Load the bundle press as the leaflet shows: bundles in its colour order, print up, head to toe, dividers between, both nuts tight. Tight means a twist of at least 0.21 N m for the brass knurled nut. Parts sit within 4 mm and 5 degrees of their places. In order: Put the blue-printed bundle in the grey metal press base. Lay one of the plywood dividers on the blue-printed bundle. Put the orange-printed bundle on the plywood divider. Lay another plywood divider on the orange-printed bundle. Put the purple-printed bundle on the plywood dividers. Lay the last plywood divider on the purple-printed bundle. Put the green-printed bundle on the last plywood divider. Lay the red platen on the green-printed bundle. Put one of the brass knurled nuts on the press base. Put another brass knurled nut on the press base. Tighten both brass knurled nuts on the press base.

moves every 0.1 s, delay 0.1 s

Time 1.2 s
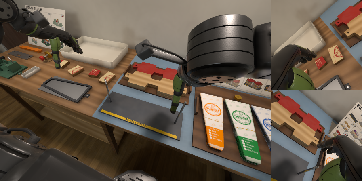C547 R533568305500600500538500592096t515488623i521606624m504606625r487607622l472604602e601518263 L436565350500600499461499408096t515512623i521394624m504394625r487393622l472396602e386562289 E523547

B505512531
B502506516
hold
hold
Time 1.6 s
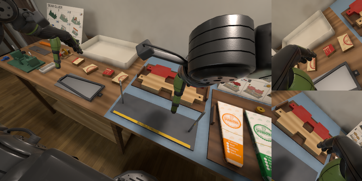C547 R533568305500600500538500592096t515488623i521606624m504606625r487607622l472604602e600518265 L436565350500600499461499408096t515512623i521394624m504394625r487393622l472396602e384562287 E523547

hold
hold
hold
hold
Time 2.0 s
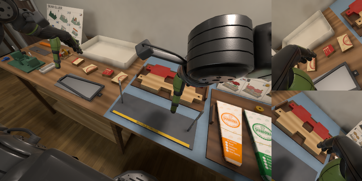C547 R533568305500600500538500592096t515488623i521606624m504606625r487607622l472604602e599518266 L435565350500600499461499408096t515512623i521394624m504394625r487393622l472396602e383562287 E523547

hold
hold
E497500
E478501
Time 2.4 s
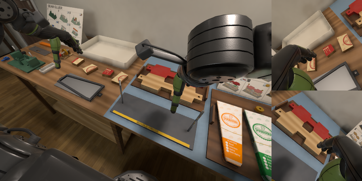C547 R532568305500600500538500592096t515488623i521606624m504606625r487607622l472604602e599518266 L435565350500600499461499408096t515512623i521394624m504394625r487393622l472396602e383562287 E523547

E448504
E416506
E397507
E398507
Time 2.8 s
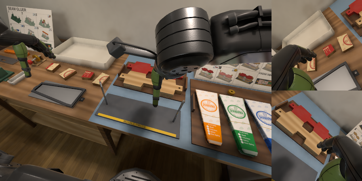C548 R508567311500600500510500600096t515488623i521606624m504606625r487607622l472604602e584518293 L402564326500600499490499401096t515512623i521394624m504394625r487393622l472396602e371562250 E506548

E420505
hold
hold
hold
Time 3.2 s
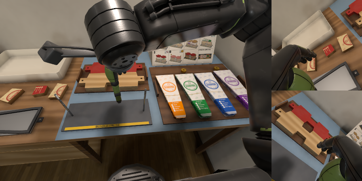C549 R486567310500600500483500599096t515488623i521606624m504606625r487607622l472604602e563517312 L380564296501600499516499401096t515512623i521394624m504394625r487393622l472396602e369561215 E490549

hold
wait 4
Li501500500r500505501
Lm501500500r500528499l501515506
Li502500500m502500500r501560478l505546502
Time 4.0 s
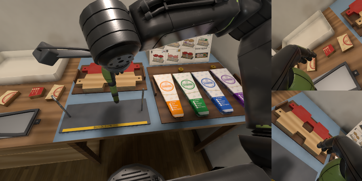C549 R485567310500600500482500598096t515488623i521606624m504606625r487607622l472604602e562517313 L379564295501600499517499402096t515512623i522395624m504394625r487396622l472396602e369561214 E490549

Lr502559452l507563478
Lr504535447l506548454
Ll504520457
Lr500500488l500501478
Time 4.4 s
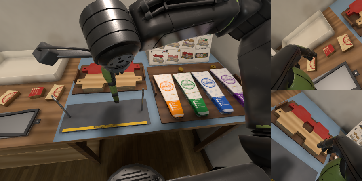C549 R485567310500600500482500598096t515488623i521606624m504606625r487607622l472604602e562517313 L379564295501600499517499402096t515512623i523394624m506394625r490460573l479463574e369561214 E490549

Ll501500496
Lr500500499l501500498
Ri501500500r500495501 Ll501500498
Rm501500500r500472499l501485506 Ll500499497
Ri502500500m502500500r501440477l505454502 Ll500499499
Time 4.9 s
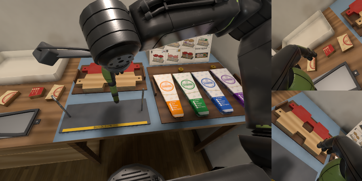C549 R485567310500600500482500598096t515488623i522605624m504606625r487604622l472604602e562517313 L379564295501600499517499402096t515512623i523394624m506394625r490460566l479462561e369561214 E490549

Rr502441452l507437478
Rr505465447l506452454
Rr503492467l504480457
Rr500499491
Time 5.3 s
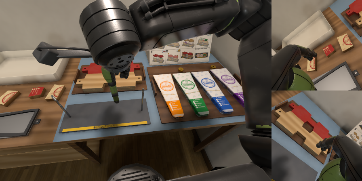C549 R485567310500600500482500598096t515488623i523606624m506606625r490540573l478537573e562517313 L379564295501600499517499402096t515512623i523394624m506394625r490460566l479461560e369561214 E490549

Rr500500498l501500496
R504500501500499500500t500502500i500497501m500499500r499500498l501501497
R512502503500496500500t500507502i500494502m500496501
R523505507500492500500t500502500i500497501m500499500l500501498
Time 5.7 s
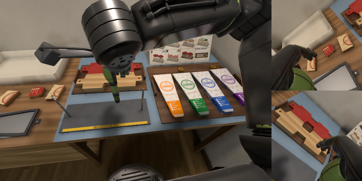C549 R486567310500600500480500598096t515489623i523604625m506606625r490540567l479538561e563518313 L379564295501600499517499402096t515512623i523394624m506394625r490460566l479461560e369561214 E490549

R536507512500488500500t500501500i501500500m500498500
R545509514500485501500
R548510515500483501500t500499500
R549511516500483500500
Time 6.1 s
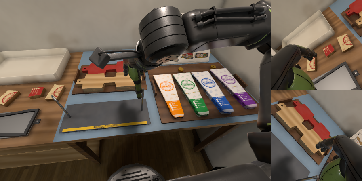C549 R501571316500600500462500592096t515491624i524603625m506603625r490540566l479539560e583526312 L379564295501600499517499402096t515512623i523394624m506394625r490460566l479461560e369561213 E490549

R548510516500483500500e563528465
R548510515500483500500e558525458
R549510516501483500500
R549510517501483500500
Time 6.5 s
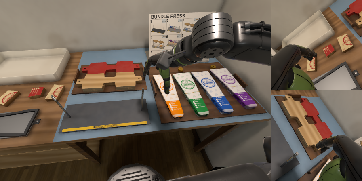C549 R522575323500600500439500580096t515490624i524603625m506603625r490540566l479539560e611538297 L379564295501600499517499402096t515512623i523394624m506394625r490460566l479461560e369562214 E490549

R549510517500483500500
R549510517500483500500
R548511516501483500500
R548511516501483500500
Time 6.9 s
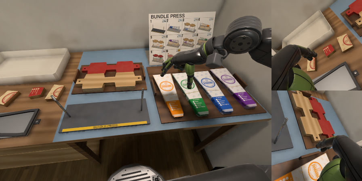C549 R543580331500600500421500562096t515491624i524603625m506603625r490540566l479539560e625547279 L379564295501600499517499402096t515512623i523394624m506394625r490460566l479461560e369562214 E490549

R549511517501483499500
R549510517500483499500
R548510517500483499500
R548511517501482500500
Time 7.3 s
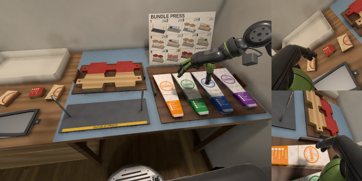C549 R567586339500600500407500537096t515491624i524603625m506603625r490540566l479539560e629550270 L379564295501600499517499402096t515512623i523394624m506394625r490460566l479461560e369562214 E490549

R548511517501482500500
R548511516501483499500
R547511516501483499500e493498517 Le500500501
R547512516500483499500
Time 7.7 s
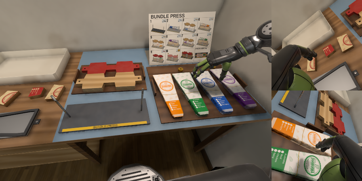C549 R585590345499600500401499515096t515491624i524603625m506603625r490540566l479539560e628551272 L379564295501600499517499402096t515512623i523394624m506394625r490460566l479461560e369562214 E490549

R545513516500484498500
R538516514500486498500
R525517509501490499500
R513514504501495499500
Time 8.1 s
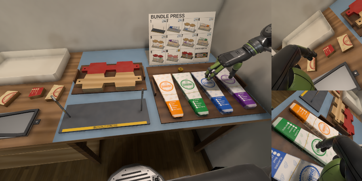C549 R603598352499600500400499491096t515491624i524603625m506603625r490540566l479539560e622552284 L379564295500600499517499402096t515512623i523394624m506394625r490460566l479461560e369562214 E490549

R505507501
hold
R500499500500500499500
hold
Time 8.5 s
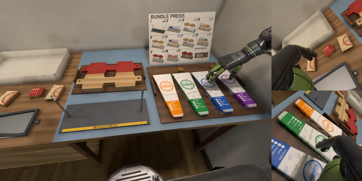C549 R605600352500600500401500490096t515491624i524603625m506603625r490540566l479539560e621553285 L379564295500600499517499402096t515512623i523394624m506394625r490460566l479461560e369562214 E490549

hold
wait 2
R499498499
hold
hold
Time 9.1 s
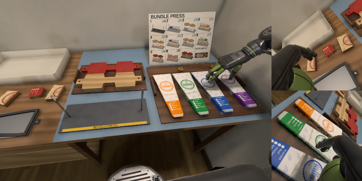C549 R605600352500600500401500490096t515491624i524603625m506603625r490540566l479539560e621553285 L379564295500600499517499402096t515512623i523394624m506394625r490460566l479461560e369562214 E490549

hold
R499508498500499500500t500498500i500502500m500502500
R497518497
R497526497500499500500
R497528498500499500500
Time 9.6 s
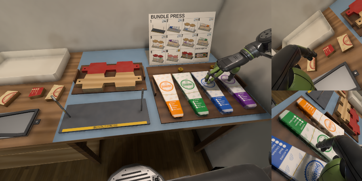C549 R604604352500600500401500489096t515489623i524604625m506605626r490540566l479539560e622554285 L379564295500600499517499402096t515512623i523394624m506394625r490460566l479461560e369562214 E490549

R497524499
R499517499
R500512499
R500510500
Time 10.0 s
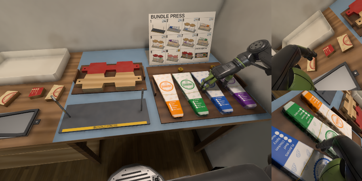C549 R603615351500600500401500488096t515489623i524603625m506605626r490540566l479539560e621557285 L379564295500600499517499402096t515512623i523394624m506394625r490460566l479461560e369562214 E490549

R500506500
hold
Ri500502499
hold
Rt500508501i500501500m500496500
hold
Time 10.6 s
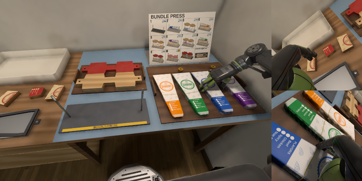C549 R603617351500600500401500488096t515489623i524603625m506605626r490540566l479539560e621558285 L379564295501600499517499402096t515512623i523394624m506394625r490460566l479461560e369562214 E490549

Rt500507501m500496500
Rt500505500m500496500
Rt500505500m500495500
hold
Rt500505500m501501500
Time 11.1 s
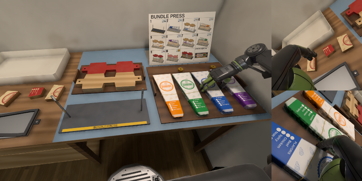C549 R603617351500600500401500488087t515500624i524604625m506599625r490540566l479539560e621558285 L379564295501600499517499402096t515512623i523394624m506394625r490460566l479461560e369562214 E490549

Rt500511501i499493502m500495500r500501499l500500499
Rt500524500i499487503m500488500r500500497l500500497
Rt501532497i499483503m500481499l501500497
R499498499m500481499r500500497
